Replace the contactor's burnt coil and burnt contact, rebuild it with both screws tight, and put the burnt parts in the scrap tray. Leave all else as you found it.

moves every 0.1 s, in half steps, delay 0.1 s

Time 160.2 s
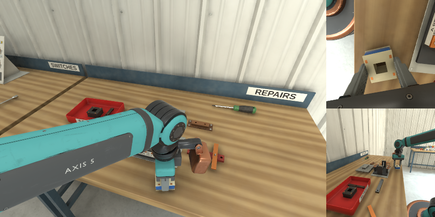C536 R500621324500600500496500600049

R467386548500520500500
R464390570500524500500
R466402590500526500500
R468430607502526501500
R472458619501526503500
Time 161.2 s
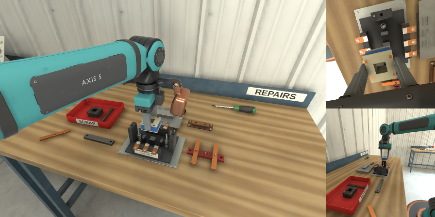C536 R489596361500600499529501596049

hold
R500500500
hold
hold
R501502498
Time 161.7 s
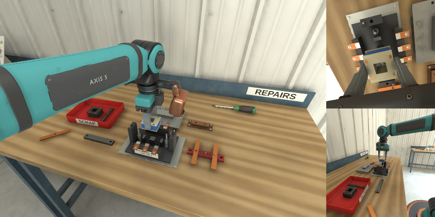C536 R489599365500600500530500595049

R501508498
R501524498
R498540499
R498554499
R498560499
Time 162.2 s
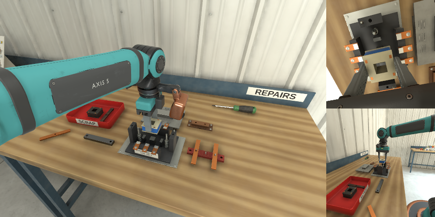C536 R489603365500600500530500595049

R499558497
R499550497
R499540497
R499532497
R499526497
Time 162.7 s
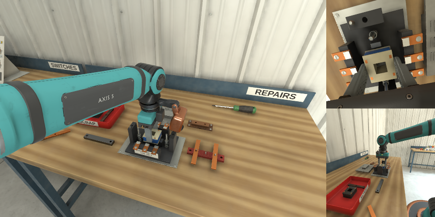C536 R489616365500600500530500595049

R501522498
R499518497
R498510499
R498502499
hold
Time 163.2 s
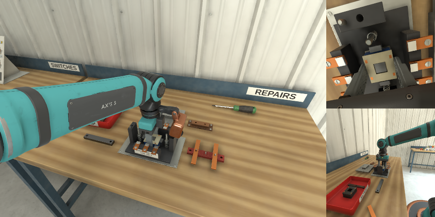C536 R489622365500600500530500595049

hold
R501500498500500500510
R501500498500500500507
hold
R498498499
hold
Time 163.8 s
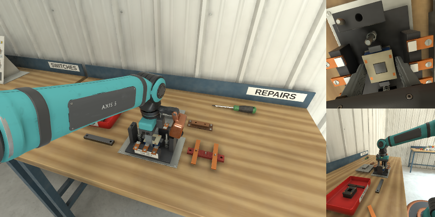C536 R489622365500600500530500595056

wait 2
R499488497
R499474497
R499454497
R498436499
R498422499
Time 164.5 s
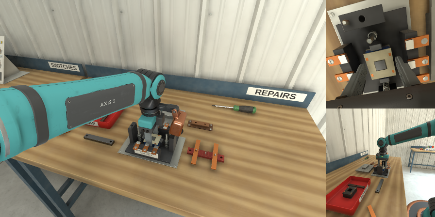C536 R489618365500600500530500595056

R494416500
R476422502
R452434505
R416458510
R389484511
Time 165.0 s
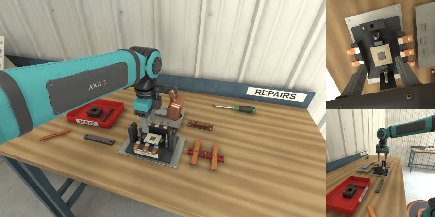C536 R485602366500600500531500595056

R370510515
R366530516
R366546516
R367552514
R373556514
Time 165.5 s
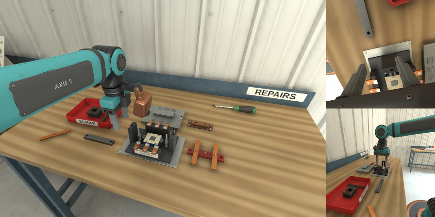C536 R458604369501600500531500595056

R384554514
R412544510
R439532505
R468516502
hold
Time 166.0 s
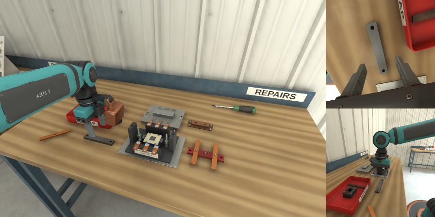C536 R435614372501600500530500595056

hold
hold
R501506498
R501516498
R501534498
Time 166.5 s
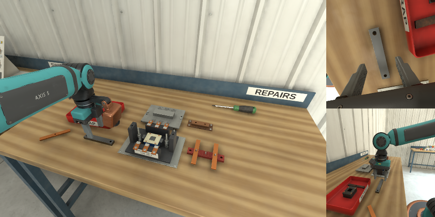C536 R433616372500600500530500595056

R498546499
R498550499
R499544497
R501530498
R501518498
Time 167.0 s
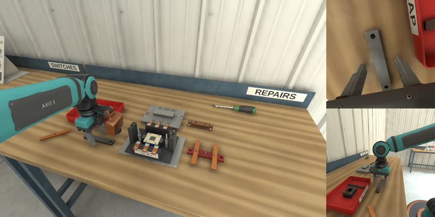C536 R433626372500600500530500595056

hold
hold
R499498497
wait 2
R501498498500500500460
R501498498500500500460
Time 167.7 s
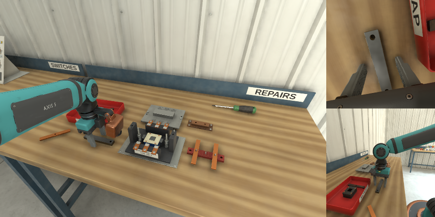C536 R433628372500600500530500595056

R501498498500500500460
R501498498500500500475
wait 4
R501486498
R503472497
R514442496
